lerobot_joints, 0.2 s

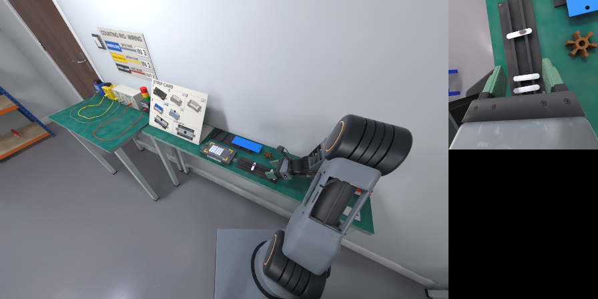R joints 30 29 124 67 52 34, 445 -64 46, 36 63 -69, 87 -49 0, 64. Torso joints 441. Base. Camera 19 167 667, 67 1 -74, 1 -100 0
{"j1.pos": 30.0, "j2.pos": 29.2, "j3.pos": 124.2, "j4.pos": 66.8, "j5.pos": 52.3, "j6.pos": 34.3, "grip.pos": 69, "t1.pos": 440.8, "forward.pos": 0.0, "left.pos": 0.0, "turn_left.pos": 0.0}

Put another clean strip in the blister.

{"j1.pos": 29.9, "j2.pos": 30.1, "j3.pos": 123.9, "j4.pos": 67.2, "j5.pos": 52.1, "j6.pos": 33.7, "grip.pos": 69, "t1.pos": 440.8, "forward.pos": 0.0, "left.pos": 0.0, "turn_left.pos": 0.0}
